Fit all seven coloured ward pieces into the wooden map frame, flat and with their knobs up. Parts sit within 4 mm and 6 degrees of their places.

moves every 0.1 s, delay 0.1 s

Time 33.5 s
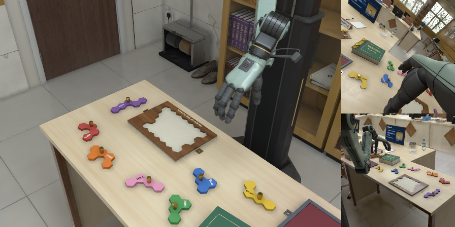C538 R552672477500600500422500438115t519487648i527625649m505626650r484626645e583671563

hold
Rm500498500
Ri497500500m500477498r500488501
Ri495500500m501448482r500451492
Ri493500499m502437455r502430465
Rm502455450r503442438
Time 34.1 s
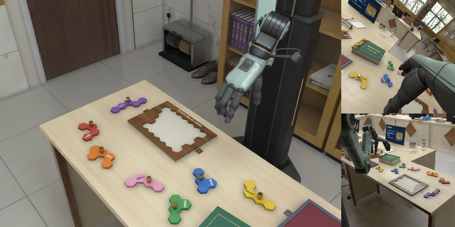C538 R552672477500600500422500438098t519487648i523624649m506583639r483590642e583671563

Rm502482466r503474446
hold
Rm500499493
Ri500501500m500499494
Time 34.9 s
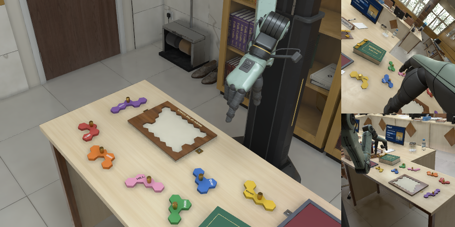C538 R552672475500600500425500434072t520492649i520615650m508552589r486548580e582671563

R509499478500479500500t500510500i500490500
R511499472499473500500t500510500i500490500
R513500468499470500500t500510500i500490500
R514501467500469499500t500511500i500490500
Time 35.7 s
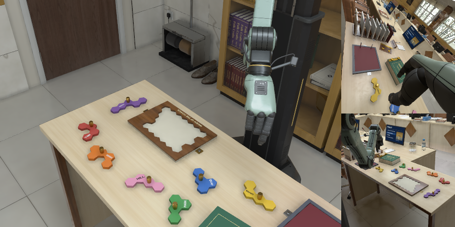C538 R563678450500600501499501400032t520519649i520588650m508552589r486548580e576664551

R508549480498481500500t500510500i500495500
R506547487498487500500t500506500
R504540493499491499500t501507499i501490498m500501499r500501498
R502531496499495499500t500500499i500498500m500501500r500501499
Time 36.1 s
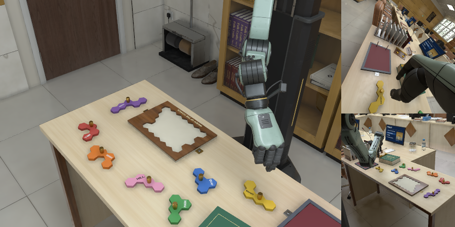C538 R566699442500600501525501403018t520529649i520581650m508552589r486548580e575663550

R501523498499498500500t500502500
R500515499t500508499i500495499m500500499
R500507500t501519496i502482495m500500496r500500496
R500503501t500499500i500502500m500500501r500500501
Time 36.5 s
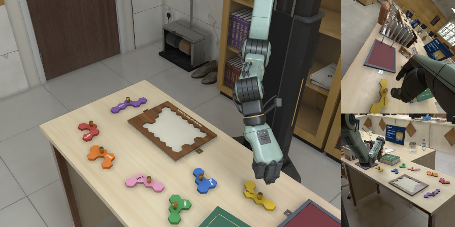C538 R566708441500600500528500404008t520536648i521574649m508553588r486549579e575664550

Rt499493502
hold
Ri499504501
R500503500
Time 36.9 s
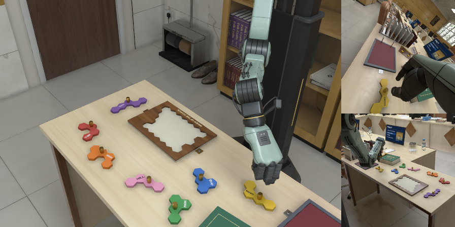C538 R566708441500600500528500404013t519533649i521578650m508553590r486549580e575664551

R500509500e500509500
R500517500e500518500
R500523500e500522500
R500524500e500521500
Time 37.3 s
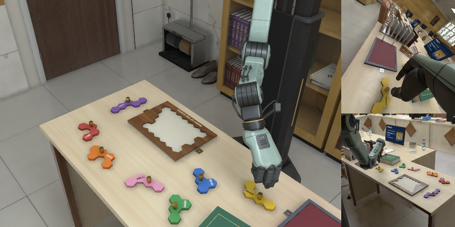C538 R566714441500600500528500404014t519533649i520579650m508553590r486549580e575670551

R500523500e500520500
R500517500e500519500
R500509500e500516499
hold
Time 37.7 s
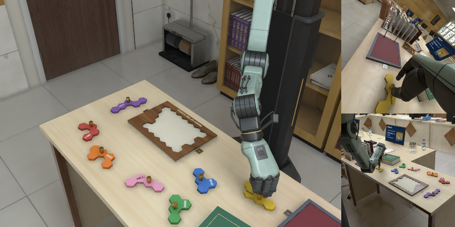C538 R566723441500600500528500404014t519533649i520579650m508553590r486549580e575679551

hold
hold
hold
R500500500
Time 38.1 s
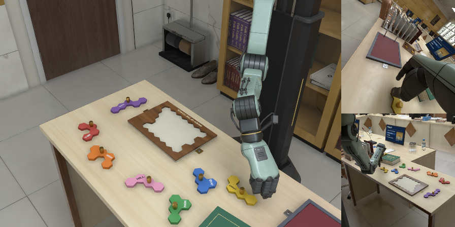C538 R566723441500600500528500404014t519533649i520579650m508553590r486549580e575679551

R497497501
R493493503
R485493507
R477496510
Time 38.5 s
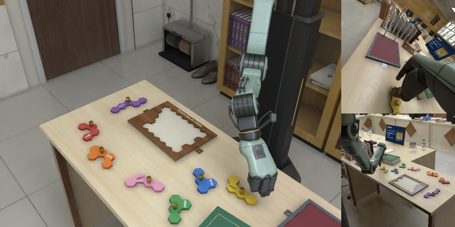C538 R563721442500600500528500404014t519533649i520579650m508553590r486549580e574679551

R475500510
R478504508
R486507506
R494506503
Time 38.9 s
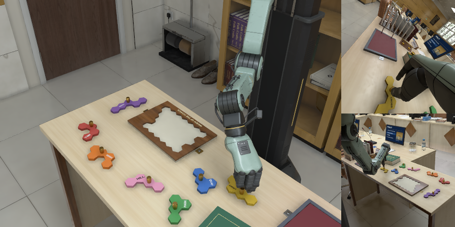C538 R554722446500600500528500404014t519533649i520579650m508553590r486549580e570679553

R498503500
R500501500
hold
hold
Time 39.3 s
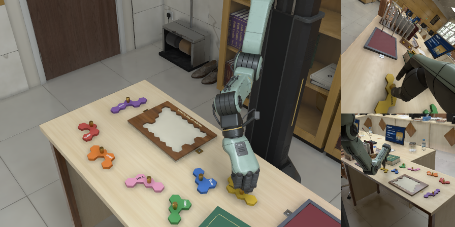C538 R553723446500600500528500404014t519533649i520579650m508553590r486549580e570680553

R500505499t500504500i500498500
R500512499t500507500i500495500
R500514500t500507500
R499513501t500506500i501495500
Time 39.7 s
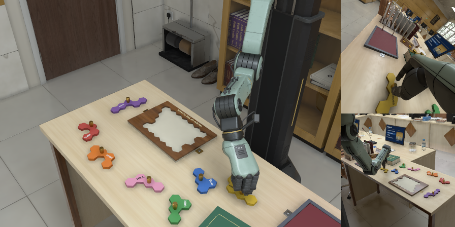C538 R553727446500600500528500404007t519538649i521575650m508553590r486549580e570680554

R499509500t500500499i501495500
R500506500i501495500
R500503500t500504499i500497499r500500499
Rt501511498i501495498m500500497r500500497
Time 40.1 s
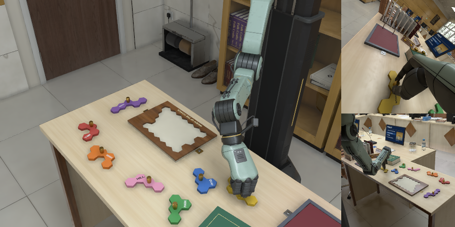C538 R553730446500600500528500404004t519539648i521572650m508553590r486549580e570680554

Rt501515496i501490496m500499496r500500496
R500501501t502514496i502489496
R500496502m500500496r500500497
R498490504m500500496r500500497
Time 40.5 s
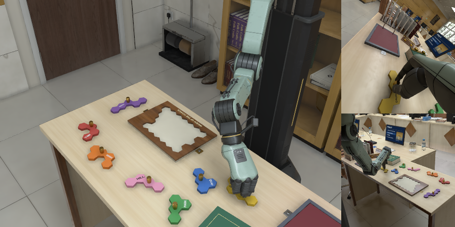C538 R553730447500600500528500404001t519542648i522572650m508552585r486549576e570680554

R491485512m500500496r500500497
R484484524500501500500m500500496r500501497
R476486536500502500500m500500496r500501497
R470489544500502500500
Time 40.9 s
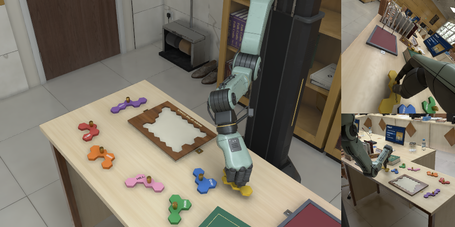C538 R546723456500600499527499404001t519542648i522572650m508553580r486550572e569683561

R467494548500502499500m500500497r500501497
R466498550501502499500
R465500551501502500500m500501498r500501497
R465500551500502500500
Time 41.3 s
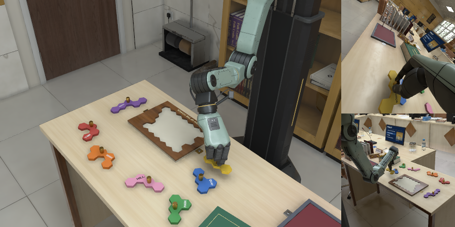C538 R532721478500600498523498403001t519542648i522572650m508553577r486551568e568688574

R466500551501502500500
R466501551501502500500
R465501550501502500500
R466502549501503500500
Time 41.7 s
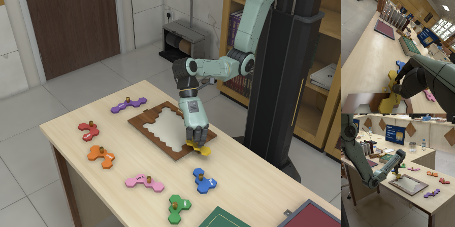C538 R517721501500600498520498402001t519542648i522572650m508554576r486551567e567691585

R470502544
R474503538501502500500
R479503530
R484503523501501500500
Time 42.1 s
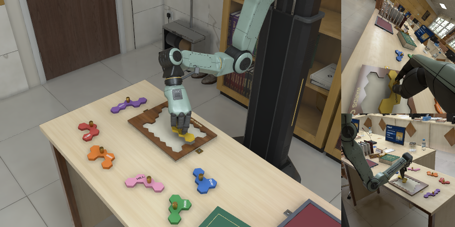C538 R505723518500600498517498401001t519542648i522572650m508554576r486551567e566691590

R489503515
R494503509
R497502504
hold
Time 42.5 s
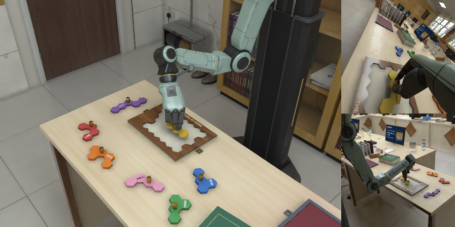C538 R502724523501600498517498401001t519542648i522572650m508554576r486551567e565691591

hold
hold
R501500501500501501500
R501501502500501502500
R501502501
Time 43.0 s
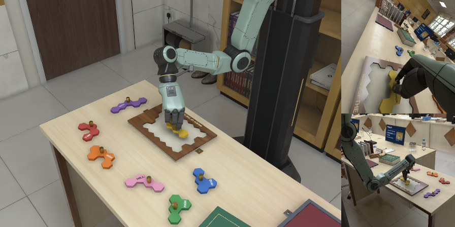C538 R502724523499600498516498401001t519542648i522572650m508554576r486551567e566691591

R500503500
R500505500
R500506500
R500506500500501500500
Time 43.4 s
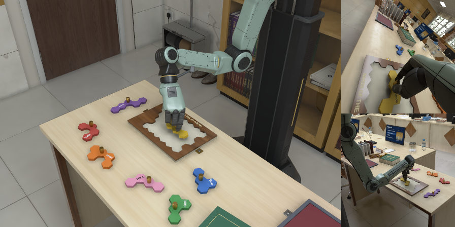C538 R502726523499600498516499401001t519542648i522572650m508554576r486551567e567691592

R500505500
R500504500
R500504500
hold
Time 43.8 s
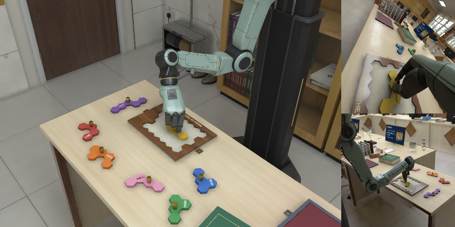C538 R502728523499600498515499401001t519542648i522572650m508554576r486551567e567692592

hold
R500500500t502509498i501491498
Rt501503499i500497499
Rt500499500i500500499
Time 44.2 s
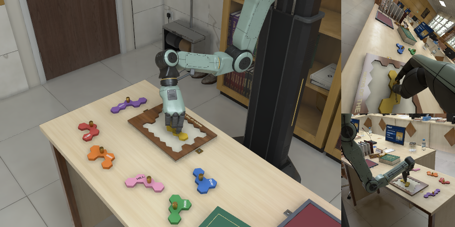C538 R502728523499600498515499401002t520542648i522572650m508553576r486551567e567692592

R500500500i500501500
R500499500t500499500
R500498500i500501500
R500494500t500497500i500502500
R500489499t500494500i499506500m500500502r500499504
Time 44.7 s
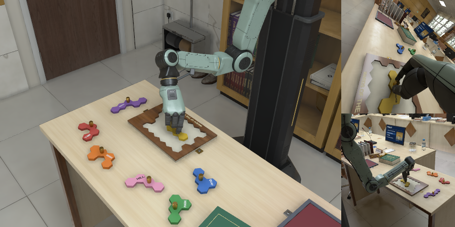C538 R502727523499600498515499401005t519540648i522574650m508553576r486551567e567692592

R500482495500502500500t500494500i499505500m500500505r500498507
R500476488500504500500i499502500m500499505r500497508
R500476473500509500500t500498500m500499508r500499507
R498480458500514500500r500500505
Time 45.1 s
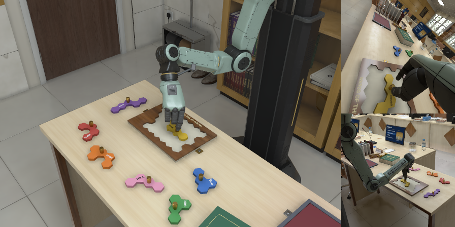C538 R502719519499600499510499400013t519534648i521579650m508553581r486548575e565691589

R498487449500518500500m500500506
R498492444500520500500r500500502
R499496441500521500500m500500503
R499498441499521500500i500501500
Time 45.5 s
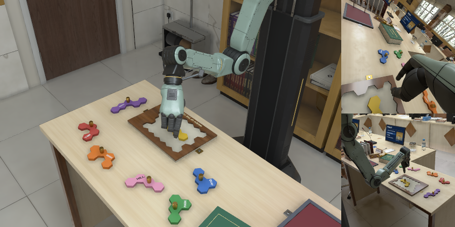C538 R501713496499600500482500402013t519534648i520579650m508552588r486549579e562687578

R498500441499521500500
R498501441499521501500
R498501441499521501500
R499502442499520501500
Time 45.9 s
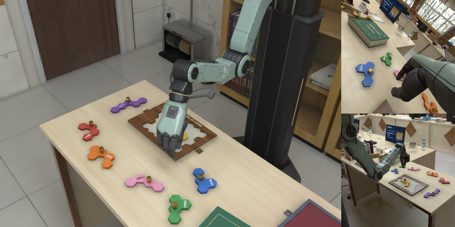C538 R500714470500600501451500413013t519534648i521580650m508552590r486549580e559681562

R499504446499519501500
R499505451499518501500
R499507458499515501500
R498509464499513501500
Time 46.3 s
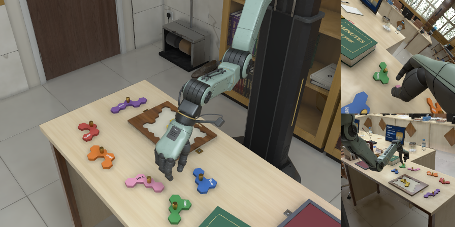C538 R500715447500600500429500430013t519534648i521580650m508552590r486549580e558670544

R498511469500511500500
R499513476500509500500
R499514483499506501500
R499512492499503501500
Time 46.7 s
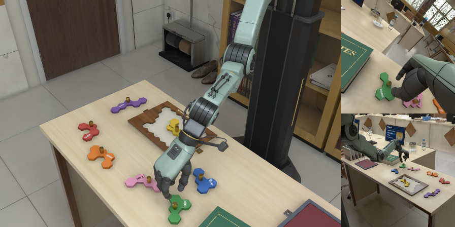C538 R499720434501600501419501442013t519534648i521580650m508552590r486549580e557658532

R500508498
R500505500500501500500
hold
R500500500
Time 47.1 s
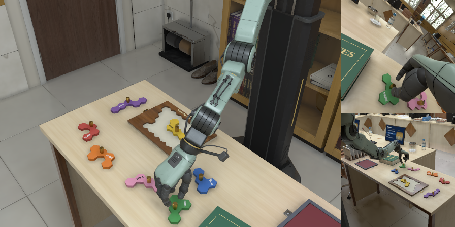C538 R499723432500600500418500443013t519534648i521580650m508552590r486549580e556657531

hold
R500501501t500502500i500497500
R500507501t500504500i500495500
R499512501t500504500i500495500
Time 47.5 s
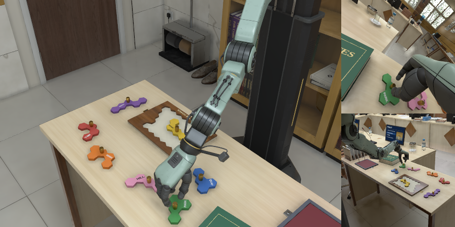C538 R499724432500600500418500443012t519534648i521578650m508552590r486549580e556657531

R499514500t500504500i500495500
R500512500t500503500i500495500
R500509500t500503500i501495500
R500505500t500504500i501494500
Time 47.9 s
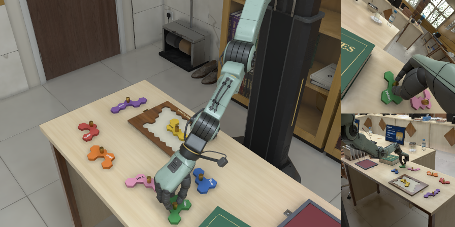C538 R499730433500600500418500443004t519539649i521572650m508552590r486549580e556656530

Rt500501500i500497499
Rt501506498i501493497m500500498r500500498
Rt502511497i502489496m500499496r500500496
R500500500t501513496i502487495
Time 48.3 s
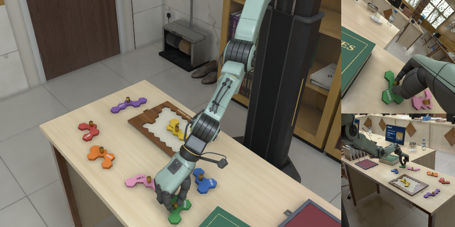C538 R499730433500600500418500443003t519539649i521571650m508552588r486549578e556655530

R500496502i502486496m500500496r500500496
R499491505500499500500t501512497i502487496m500500496r500500497
R497487513500497500500t502507498i502491497m500500496r500500497
R496485520500495500500t501505499i501493498m500500496r500501497
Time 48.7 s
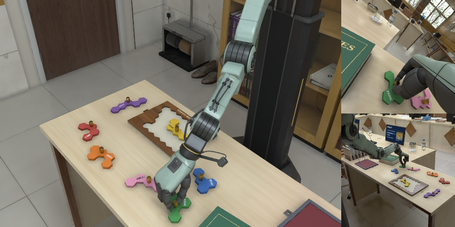C538 R498727434500600500418500442002t519540648i521571651m508552583r486549574e557660534

R494487529500493500500t501506499i501492498m500500496r500501497
R492490536500492500500t501508498i501491497r500501497
R491494542500491500500t502509497i502491497m500501497r500501497
R489496549500489500500t502511497i502490497r500501498
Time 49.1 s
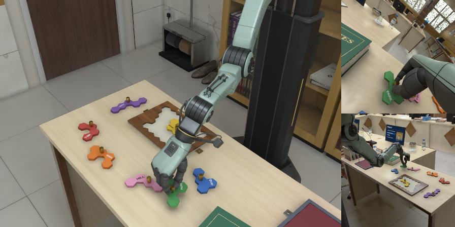C538 R496722448499600500425499434002t519540649i521570650m509552579r486550570e558673549

R487498555500488500500t502512496i502489496m500501498r500502498
R487499557500487499500i501488496m500501498
R487500557500487499500
R487501557501488500500
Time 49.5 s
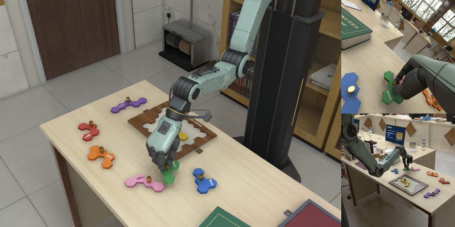C538 R491721472499600499439498421002t520540648i521570650m509553576r486552567e559683567

R488501557501488500500
R488501556500487499500
R487501556500487499500
R487501555501488500500
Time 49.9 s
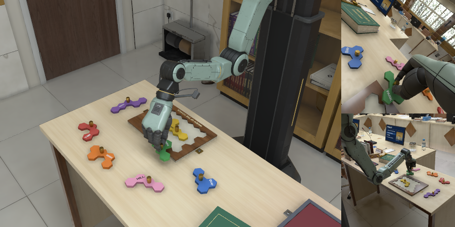C538 R486721497499600498455498411002t520540648i521570650m509554576r486552567e560688581

R488502551501489500500
R490502544500490499500
R491503537500491499500
R492504530501493499500
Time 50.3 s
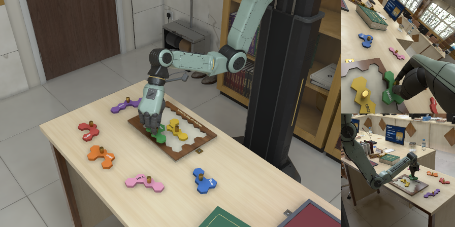C538 R481722518499600497470497405002t520540648i521570650m509554575r486552567e559689589

R495504522501495499500
R497503513
R498503507501499500500
hold
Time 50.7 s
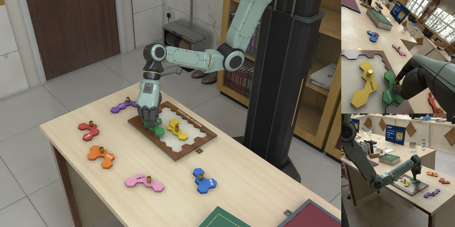C538 R479724527500600498477498403002t520540648i521570650m509554575r486552567e558689591

hold
hold
R499501500500500499500
R499503500499500498500
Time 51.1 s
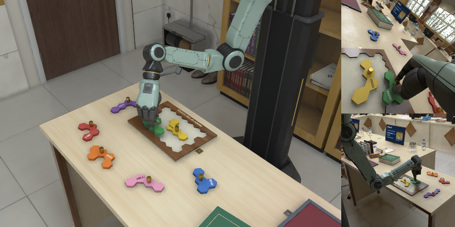C538 R479724527500600498477498403002t520540648i521570650m509554575r486552567e558689590

R499504500
R500506500
R500506500
R499506500
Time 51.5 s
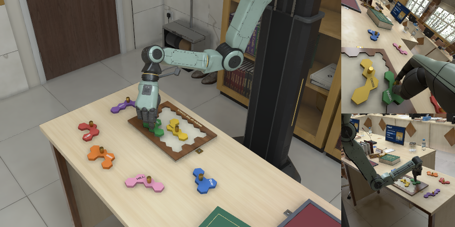C538 R479727527502600497477498403002t520540648i521570650m509554575r486552567e558689591

R498505500500501500500
R498503500
hold
R500500500
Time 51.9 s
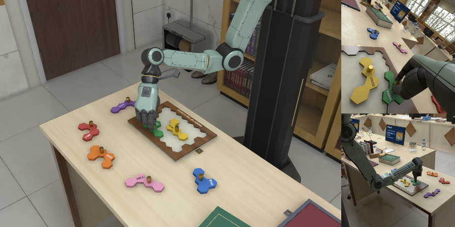C538 R478728527502600497476498403003t520540648i521570650m509554575r486552567e557689591

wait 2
Rt501506498i501494498
R500499500t499500500i500499500
Rt500499500i500501500
hold
Rt501500500i500501500
R500498500t501499500i500501500
R500494500t500495500i499505500m500500501r500500501
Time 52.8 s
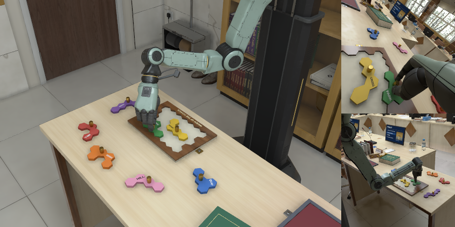C538 R478728527502600497476498403006t520538648i521572650m509554575r486552567e557689591

R499489500t500493500i499508500m500500502r500498505
R496484498500501500500t500495500i499506500m500499509r500499506
R490481493500502500500t500499500m500499506r500499506
R479484485500503500500m500497506r500499506
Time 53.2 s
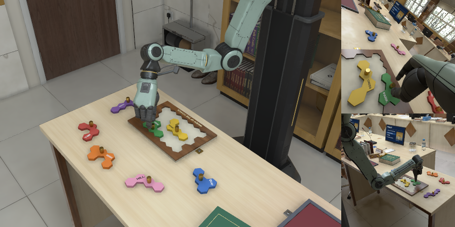C538 R476721526501600497475498403015t520532648i520579650m509552582r486551573e554688589

R468490477501505500500m499498505r500498505
R458495471501506500500r500498504
R453498467500507501500
R454500468500507501500m500501502
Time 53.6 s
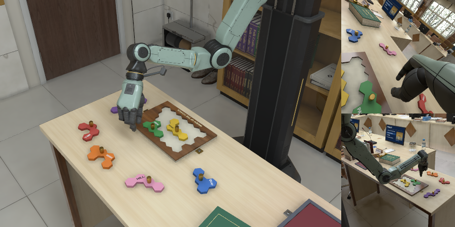C538 R458718514502600498466499406013t520533648i520579650m508550587r486548579e539679580

R457501470501507501500r500500501
R461501473501506502500
R466503476500505502500m500501501
R471506480500505502500m500501501
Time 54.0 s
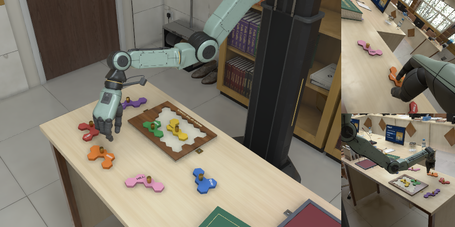C538 R441719502502600500458501409013t520533648i520579650m508551588r486548580e525665570

R476507484500504502500m500501501
R483508489500503502500
R491508494
R497506498
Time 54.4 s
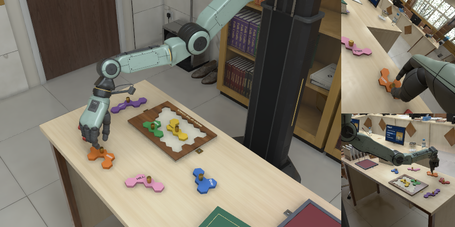C538 R433723496500600501454501411014t520533648i520579650m508552589r486548580e518655565

hold
R500501500
hold
hold
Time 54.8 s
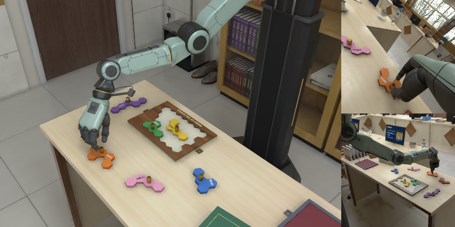C538 R433723496500600500454500411014t520533648i520579650m508552589r486548580e518655565

R501506500t500503500i501496500
R501512500t500504500i501494500
R500514500t500504500i501494500
R500513500t499503500i500494500
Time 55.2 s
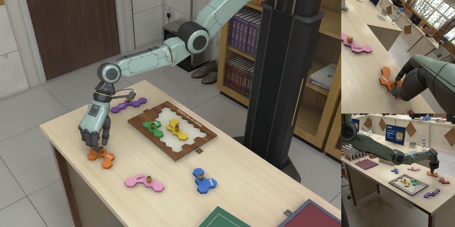C538 R433727496500600500454500411008t520536648i521574650m508552589r486548580e517654565

R500510500t499503500i500494500
R500506500t500503500i501494500
Rt501500500i500498499
Rt501505499i501495498m500500499r500500499
